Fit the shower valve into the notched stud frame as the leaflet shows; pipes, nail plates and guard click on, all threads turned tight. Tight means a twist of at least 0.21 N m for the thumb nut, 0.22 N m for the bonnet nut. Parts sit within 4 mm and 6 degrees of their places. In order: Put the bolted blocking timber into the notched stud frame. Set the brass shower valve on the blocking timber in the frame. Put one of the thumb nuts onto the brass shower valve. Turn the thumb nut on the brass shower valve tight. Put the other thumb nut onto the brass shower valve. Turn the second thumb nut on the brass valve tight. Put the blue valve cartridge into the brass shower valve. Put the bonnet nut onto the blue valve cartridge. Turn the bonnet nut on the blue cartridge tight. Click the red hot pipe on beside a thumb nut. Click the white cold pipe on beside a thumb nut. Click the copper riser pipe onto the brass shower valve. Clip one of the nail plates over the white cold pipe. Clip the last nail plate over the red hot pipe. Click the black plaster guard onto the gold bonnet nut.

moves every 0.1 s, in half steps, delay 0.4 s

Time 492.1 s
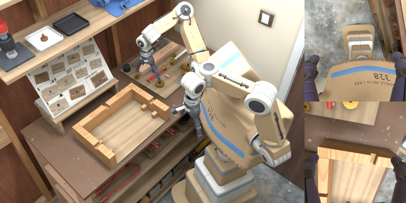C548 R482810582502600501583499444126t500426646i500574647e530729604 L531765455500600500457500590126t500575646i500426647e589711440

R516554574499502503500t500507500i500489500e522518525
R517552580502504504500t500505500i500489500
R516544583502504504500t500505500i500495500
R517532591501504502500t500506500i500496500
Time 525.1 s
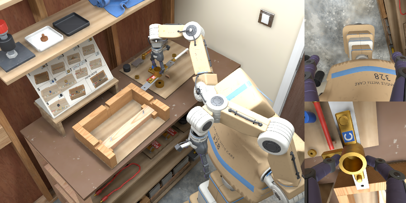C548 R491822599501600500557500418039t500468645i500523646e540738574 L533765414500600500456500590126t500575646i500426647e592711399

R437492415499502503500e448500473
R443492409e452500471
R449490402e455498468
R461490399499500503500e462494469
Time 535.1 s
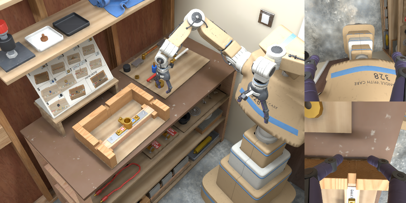C548 R504833579500600500578500437043t500470646i500529646e547739608 L597765474500600500441500581126t500575646i500426647e657710470

R522500602503464501500
R523498604502462499500
R524496606502462499500
R523496608503462501500
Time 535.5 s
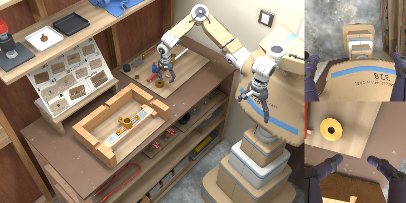C548 R508835601500600499592500461043t500470646i500529646e555742621 L597765474500600500441500581126t500575646i500426647e657710470

R523496604503462501500
R524496606503460501500
R522498606503462501500
R521502605503464501500
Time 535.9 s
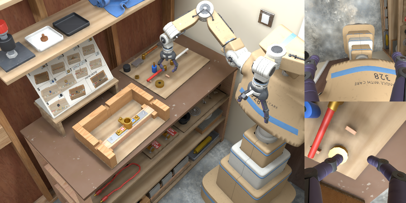C548 R512835623500600499599500487043t500470646i500529646e563741628 L597765474500600500441500581126t500575646i500426647e657710469

R522506602500462500500
R523512604500460500500
R523518604503462501500
R522524596503464501500
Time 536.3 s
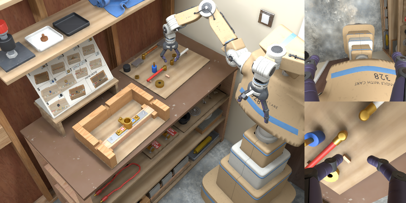C548 R516836646500600500599500515043t500470646i500529646e566741630 L597765474500600500441500581126t500575646i500426647e657710469

R519526586503468501500
R515528566503476501500
R512528545501484502500
R508516523501490502500
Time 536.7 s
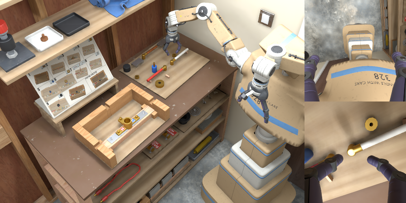C548 R520840667501600499591500541043t500470646i500529646e563747632 L597765474500600500441500581126t500575646i500426647e657710469

hold
hold
hold
hold
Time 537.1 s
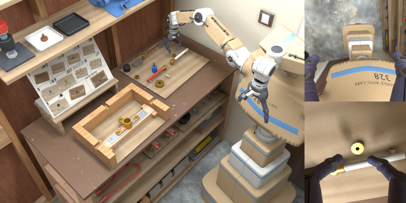C548 R522846678500600499584500554043t500470646i500529646e561756634 L597765474500600500441500581126t500575646i500426647e657710469

hold
R502500499
hold
hold
hold
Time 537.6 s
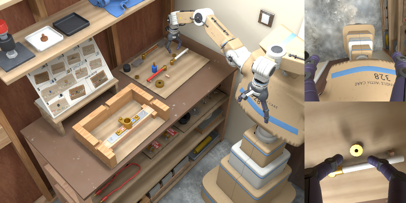C548 R522845678500600500584500554043t500470646i500529646e561755634 L597765474500600500441500581126t500575646i500426647e657710469

R506518499500502500500
R509538500500504500500
R507544501
R504538500
R504526498
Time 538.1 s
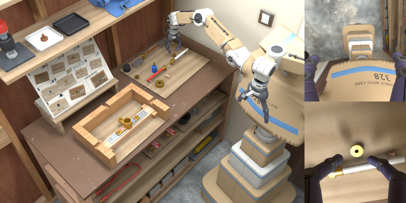C548 R521846678500600500584500554043t500470646i500529646e561757635 L597765474500600500441500581126t500575646i500426647e657710469

R504512498
hold
hold
R504498498
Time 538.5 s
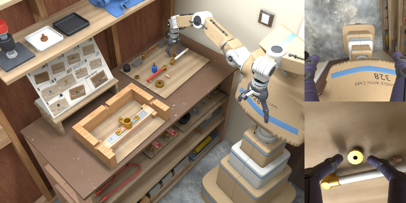C548 R522856679500600500585500552043t500470646i500529646e560762636 L597765474500600500441500581126t500575646i500426647e657710469

hold
Rt500505500i500496500
hold
Rt500505500
Rt500505500i500496500
Rt500505500i500496500
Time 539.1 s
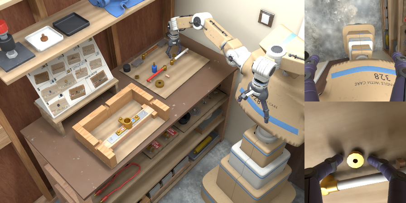C548 R522857679500600500585500552043t500470646i500529646e560763636 L597765474500600500441500581126t500575646i500426647e657710469

Rt500505500i500496500
Rt500505500i500496500
Rt500505500i500496500
Rt500502500i500499500
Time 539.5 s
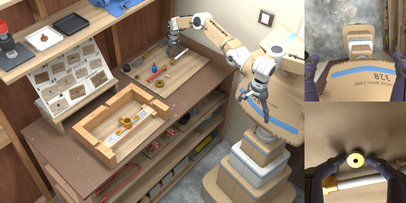C548 R522857679500600500585500552032t500476646i500525646e560763636 L597765474500600500441500581126t500575646i500426647e657710469

Rt500505498i500493498
Rt500510496i500485495
Rt500514494i500479492
hold
Rt500514495i500480492
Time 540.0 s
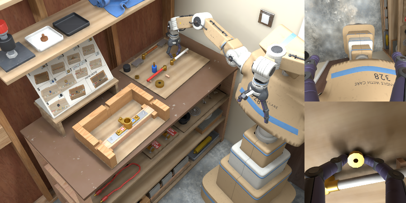C548 R522857679500600500585500552026t500480647i500522647e560763636 L597765474500600500441500581126t500575646i500426647e657710469

hold
hold
R504470494
R505440487500498500500
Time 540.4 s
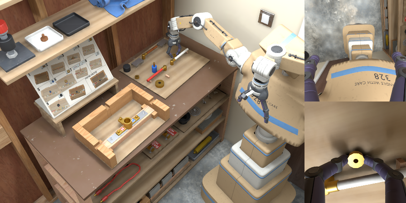C548 R522857679500600500585500552022t500481645i500520646e560763636 L597765474500600500441500581126t500575646i500426647e657710469

R506422471500492500500
R509420452500484500500
R509422434500480500500
R509432423498476501500
R507442415497472499500
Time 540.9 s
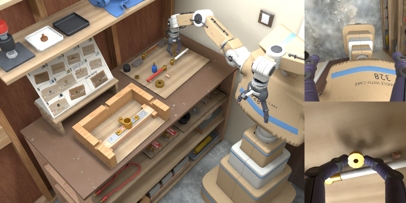C548 R522847676500600500584500554022t500481645i500520646e562754635 L597765474500600500441500581126t500575646i500426647e657710469

R500454410497470499500
R483470415497468499500
R465482424497466499500
R450490424498464501500
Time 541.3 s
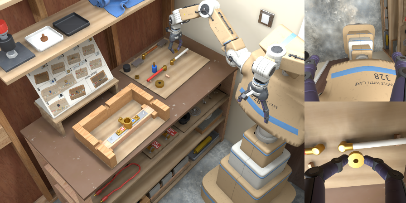C548 R524833661500600501573500568022t500481645i500520646e569737628 L597765474500600500441500581126t500575646i500426647e657710470

R447494423498464501500
R449496418500466500500
R452496414500470500500
R457496412498472501500
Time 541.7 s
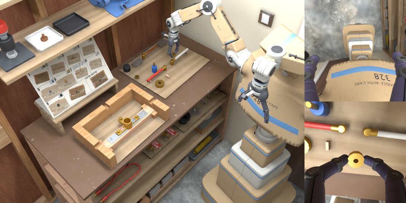C548 R517829643500600501554500584022t500481645i500520646e566731621 L597765474500600500441500581126t500575646i500426647e657710470

R461496410498472501500
R468496416498476501500
R472496420498480501500e473508475
R481496434498484501500e479512488
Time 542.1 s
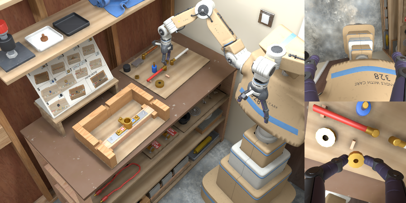C548 R506829625500600501533499594022t500481645i500520646e558731613 L597765474500600500441500581126t500575646i500426647e657710470

R488496450498488501500e483510488
R494496472498492501500
hold
hold
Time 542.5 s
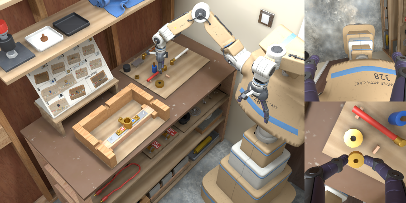C548 R500829609501600500518499598022t500481645i500520646e553731607 L597765474500600500441500581126t500575646i500426647e657710470

R504496498
R504496498
B502500500
B506500501
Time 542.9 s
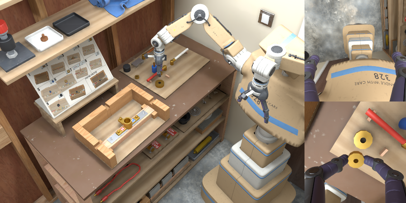C548 R499829605500600500515500599022t500481645i500520646e552732605 L597765474500600500441500581126t500575646i500426647e657710470

B511500503
B516501504
B521501504
B525501505
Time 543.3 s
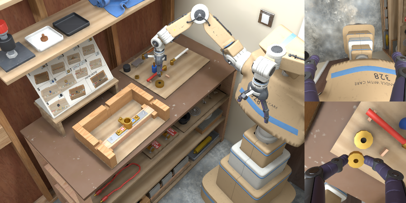C548 R498829604500600500515500599022t500481645i500520646e551732605 L597765474500600500441500581126t500575646i500426647e656710469

B530501506
B533501507
B537502508
B540502509
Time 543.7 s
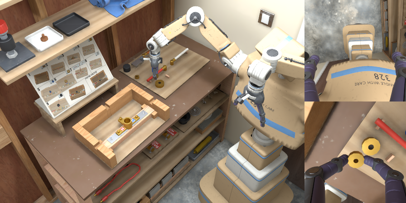C548 R490829597500600500513500599022t500481645i500520646e544732598 L590765468500600500440500580126t500575646i500426647e650711464

B543502509
B546502510
B548502510
B548502511
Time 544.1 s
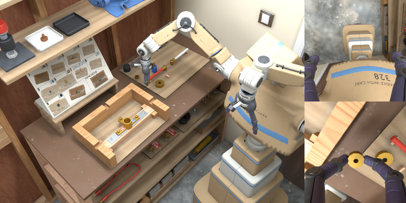C548 R477829584500600500511500599022t500481645i500520646e530732586 L580765457500600500438500579126t500575646i500426647e640711454

B550502511
B551502511
B550502511
B551503511
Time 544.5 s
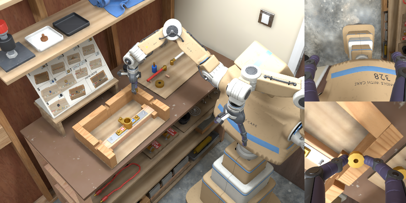C548 R459829566500600500508500600022t500481645i500520646e513732570 L566765442500600500436500577126t500575646i500426647e626710442

B550503510
B550502510
B548502510
B545502510
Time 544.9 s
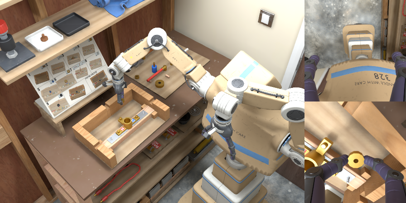C548 R441830546500600500505500600022t500481645i500520646e495732552 L552765426500600500433500575126t500575646i500426647e613710428

B542502509
B540501509
B535501508
B532502507
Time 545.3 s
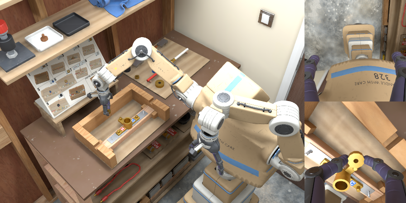C548 R425830527501600500502500600022t500481645i500520646e478732535 L539765410501600500431500573126t500575646i500426647e600710414

B529502506
B524501505
B520500504
B515500503
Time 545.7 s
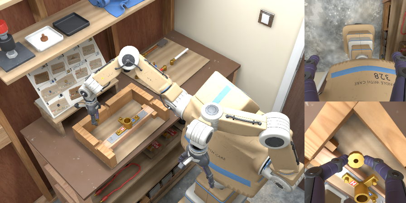C548 R413829513500600500500500600022t500481645i500520646e466731521 L530765399500600500430500571126t500575646i500426647e590710403

B511500502
B506500501
hold
hold
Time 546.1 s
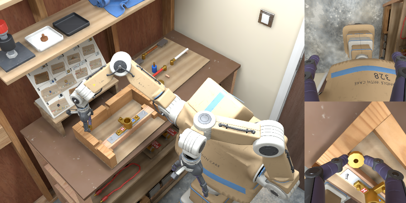C548 R406829504500600500498500600022t500481645i500520646e459731514 L525765392500600500429500570126t500575646i500426647e585710397

hold
hold
hold
R535496495e513496523
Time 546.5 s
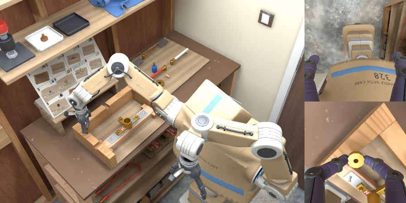C548 R405829503500600500498500600022t500481645i500520646e458731512 L524765390500600500429500570126t500575646i500426647e584710396

R569496493e530494552
R595494492e543492564
R606498491e543498564
R605510489502498499500e536508560
